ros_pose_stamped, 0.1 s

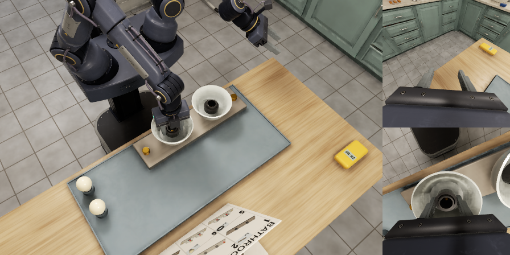R 478 -67 86, 0 0 -100, 30 96 0, 50. L 461 408 192, 57 57 -59, 70 -71 0, 60. Base. Camera 948 -348 1006, -41 31 -86, 59 80 1
right_pose: {position: {x: 0.4780, y: -0.0670, z: 0.0863}, orientation: {x: 0.149, y: 0.989, z: 0.002, w: 0.002}}
right_gripper: {position: 0.0504}
left_pose: {position: {x: 0.4614, y: 0.4084, z: 0.1920}, orientation: {x: -0.825, y: -0.340, z: -0.417, w: 0.173}}
left_gripper: {position: 0.0599}
base: {forward: 0.0000, left: 0.0000, turn_left: 0.000}

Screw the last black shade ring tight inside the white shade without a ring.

right_pose: {position: {x: 0.4760, y: -0.0667, z: 0.0859}, orientation: {x: 0.389, y: 0.921, z: 0.000, w: -0.003}}
right_gripper: {position: 0.0445}
left_pose: {position: {x: 0.4612, y: 0.4084, z: 0.1922}, orientation: {x: -0.825, y: -0.340, z: -0.417, w: 0.172}}
